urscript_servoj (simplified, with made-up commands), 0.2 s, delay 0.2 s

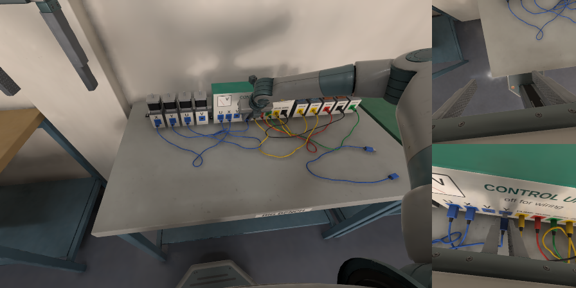R joints 96 38 -115 99 -121 56 76, 745 -228 52, 51 0 -86, -1 -100 0, 17. L joints 141 48 -107 113 129 -98 62, 455 257 423, 0 0 -100, 0 -100 0, 128. Torso joints 727. Base. Camera 133 -9 589, 65 -8 -75, -12 -99 0
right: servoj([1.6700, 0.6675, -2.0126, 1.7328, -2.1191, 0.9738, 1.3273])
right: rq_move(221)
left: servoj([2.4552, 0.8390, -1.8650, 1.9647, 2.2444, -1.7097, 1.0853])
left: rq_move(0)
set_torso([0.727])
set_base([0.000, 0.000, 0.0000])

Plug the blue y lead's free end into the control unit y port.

right: servoj([1.6638, 0.6271, -2.0152, 1.6264, -2.0672, 0.9342, 1.2581])
right: rq_move(255)
left: servoj([2.4495, 0.8372, -1.8673, 1.9607, 2.2404, -1.7076, 1.0815])
set_torso([0.728])
set_base([0.000, 0.000, -0.0001])
